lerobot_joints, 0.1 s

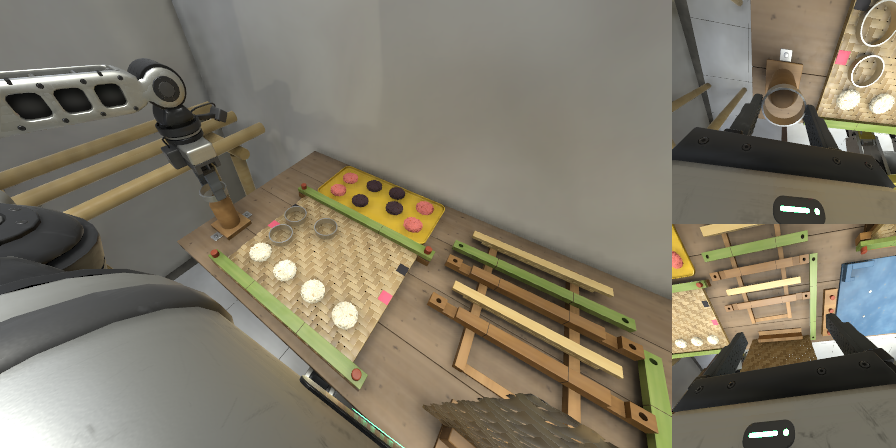R joints -23 133 42 104 -50 90 -141, 383 -265 1097, 0 0 -100, 0 -100 0, 110. L joints 63 102 -67 110 94 -84 -2, 302 489 894, 0 0 -100, -20 -98 0, 58. Torso joints 352. Base. Head 31 49. Camera 107 41 1222, 57 34 -75, 52 -85 0
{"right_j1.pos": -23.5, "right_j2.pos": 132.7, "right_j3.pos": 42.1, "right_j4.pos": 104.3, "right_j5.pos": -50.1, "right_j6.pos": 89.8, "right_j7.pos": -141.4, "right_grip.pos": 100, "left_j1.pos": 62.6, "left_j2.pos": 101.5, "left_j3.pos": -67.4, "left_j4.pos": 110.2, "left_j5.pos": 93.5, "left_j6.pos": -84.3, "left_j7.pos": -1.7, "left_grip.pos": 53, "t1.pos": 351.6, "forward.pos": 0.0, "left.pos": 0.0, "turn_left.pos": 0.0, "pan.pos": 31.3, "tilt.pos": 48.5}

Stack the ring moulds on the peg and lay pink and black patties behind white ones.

{"right_j1.pos": -23.5, "right_j2.pos": 132.8, "right_j3.pos": 42.1, "right_j4.pos": 104.3, "right_j5.pos": -50.1, "right_j6.pos": 89.8, "right_j7.pos": -141.4, "right_grip.pos": 100, "left_j1.pos": 62.1, "left_j2.pos": 101.3, "left_j3.pos": -68.0, "left_j4.pos": 110.1, "left_j5.pos": 93.2, "left_j6.pos": -83.2, "left_j7.pos": -1.7, "left_grip.pos": 48, "t1.pos": 351.5, "forward.pos": -0.1, "left.pos": 0.0, "turn_left.pos": 0.0, "pan.pos": 31.2, "tilt.pos": 48.5}
